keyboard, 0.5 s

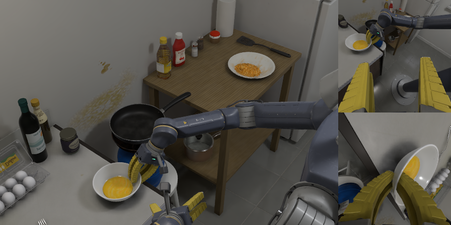R -151 1268 1093, -52 82 -25, -74 -57 -36, 1. L 12 1012 777, 14 54 83, 95 -30 3, 110. Camera 1298, -1 65 76, 100 1 0

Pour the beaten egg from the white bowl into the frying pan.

R> a2 r26 k6 j12 x1
